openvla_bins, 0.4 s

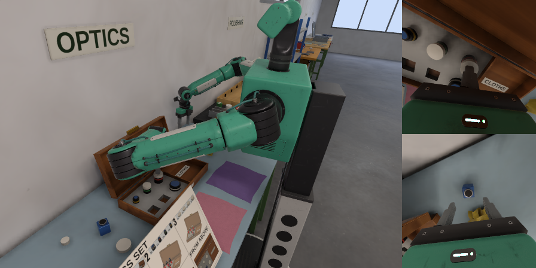R -110 -60 1547, -7 87 48, 62 -34 71, 68. L -210 183 1184, -6 87 48, 18 -47 87, 0. Base. Camera 829, 6 -87 -48

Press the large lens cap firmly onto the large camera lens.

127 128 128 128 128 128 157 129 117 122 129 129 127 93 128 128 128
